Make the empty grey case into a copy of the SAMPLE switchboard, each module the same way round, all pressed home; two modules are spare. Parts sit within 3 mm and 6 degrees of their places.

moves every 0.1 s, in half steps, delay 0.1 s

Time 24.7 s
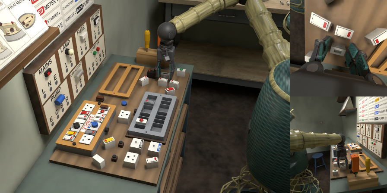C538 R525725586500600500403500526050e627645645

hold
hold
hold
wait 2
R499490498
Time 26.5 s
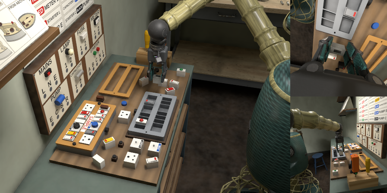C538 R512706545501600501403500526043e599624623

R462500380e416472425
R462502380e419476421
R461500378e420480417
R462500380e424484415
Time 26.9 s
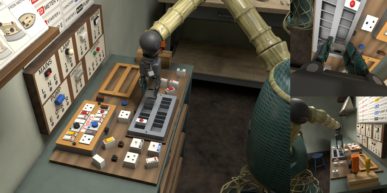C538 R504706519501600501403500526043e581618605

R462500382e429488413
R464500387e434492416
R467502399e443496421
R473508422e456500440
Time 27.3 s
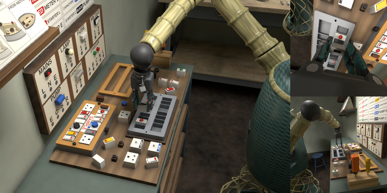C538 R496706495501600501403500526043e567616587

R482516445
R491528469
R497538486
R499534496
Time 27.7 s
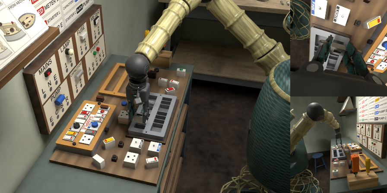C538 R494712487500600500403500526043e561617580

R500524500
R501514502
hold
hold
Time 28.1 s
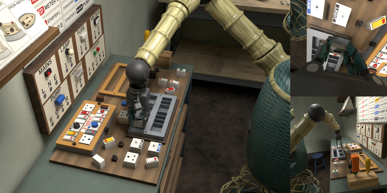C538 R494715487500600500403500526043e560618579

hold
R499500498
hold
hold
hold
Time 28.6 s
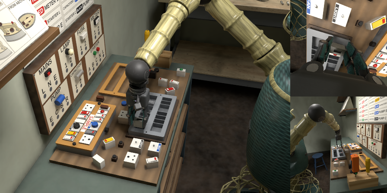C538 R494715487500600500403500526043e560618579

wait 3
R501500502
R501502504
R501504504
R500504500
R501506497e496510506
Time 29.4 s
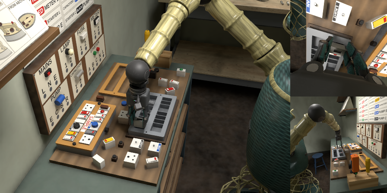C538 R494716488500600500403500526043e560618580

R502508499e495510504
R501512502
R500510500
R499512498
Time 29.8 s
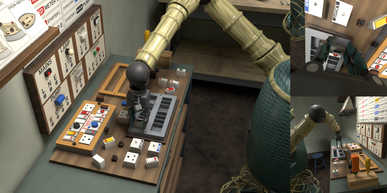C538 R494718488500600500403500526043e559620580

R499512498
R500510500
R500510500
R502510499
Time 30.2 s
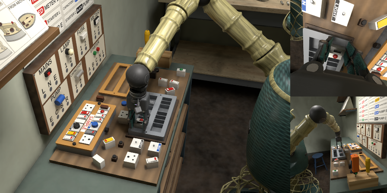C538 R494721488500600500403500526043e558621580

R502512499
R500510500
R500510500
hold
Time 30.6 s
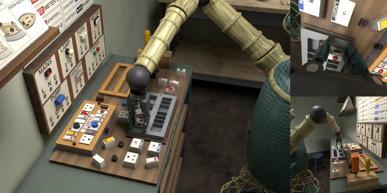C538 R494723488500600500403500526043e557621579

R500500500
hold
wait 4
R501500497500500500510
R501500497500500500509
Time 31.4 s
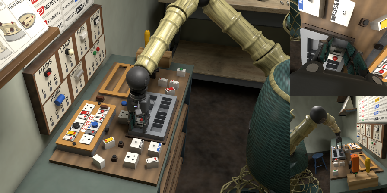C538 R494723488500600500403500526043e558621579

hold
R500498500
hold
hold
R500500500
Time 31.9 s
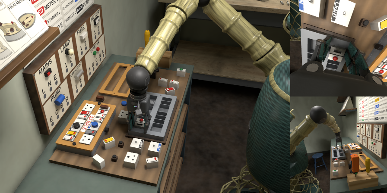C538 R494723487500600500403500526052e558621579

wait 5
R501500502
hold
hold
hold
R499492498
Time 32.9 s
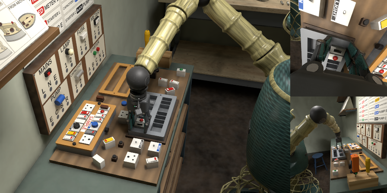C538 R494723488500600500403500526052e558621580

R500480500
R500468500
R497464503
R487472518
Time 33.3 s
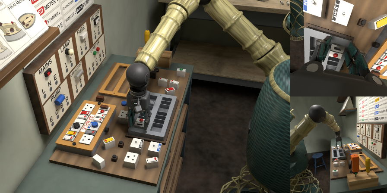C538 R494718488500600500403500526052e559619580

R474484533500498500500e505510524
R459494556500496500500e502522533
R447498571500496500500e503526537
R447502571500496500500e502526533
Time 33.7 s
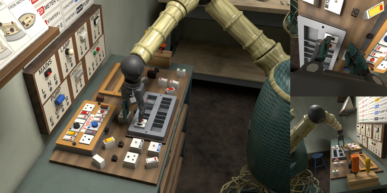C538 R487715497500600500403500524052e561621584

R453506562
R467510542500498500500
R481510524
R493504511
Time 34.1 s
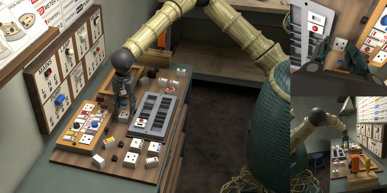C538 R478717509501600499402501522052e560626590

R499502503
R500500500
hold
hold
R500512500
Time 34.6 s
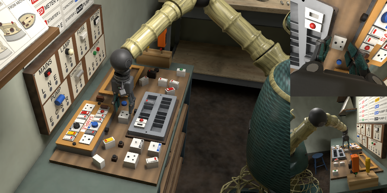C538 R478717509500600500402500522052e560626590

R499524498
R499532498
R500532500e491516503
R500524500501498502500e493516505
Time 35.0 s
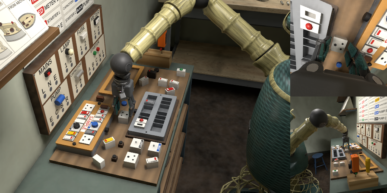C538 R478722509500600500402500522052e559627590

R500516500
R500508500500500500500
R500504500
hold
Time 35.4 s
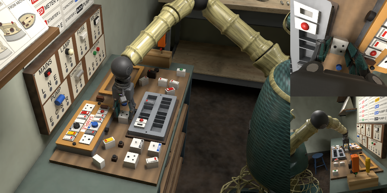C538 R478725509500600500402500522052e558630590

R500500500500500500478
hold
hold
hold
